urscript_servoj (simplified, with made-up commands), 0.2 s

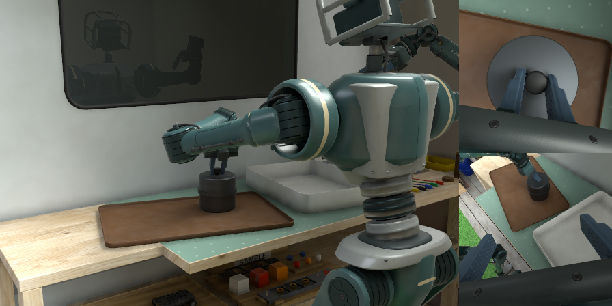R joints 92 104 -46 123 -40 75 -26, 302 -293 1272, 47 68 -57, 85 -53 7, 110. L joints 72 30 -75 90 -123 75 41, 586 95 955, 44 -14 -89, -30 -95 0, 26. Torso joints 417. Base. Camera -766 927 1338, 82 -53 -20, -55 -84 0
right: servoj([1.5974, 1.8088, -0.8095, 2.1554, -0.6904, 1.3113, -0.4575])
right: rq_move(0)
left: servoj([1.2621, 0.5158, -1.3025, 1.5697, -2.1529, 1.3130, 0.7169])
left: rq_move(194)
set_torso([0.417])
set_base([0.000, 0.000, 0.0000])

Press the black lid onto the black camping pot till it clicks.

right: servoj([1.5974, 1.8107, -0.8112, 2.1567, -0.6898, 1.3100, -0.4591])
left: servoj([1.2631, 0.5176, -1.3012, 1.5698, -2.1480, 1.3110, 0.7063])
left: rq_move(138)
set_base([0.000, 0.000, 0.0001])
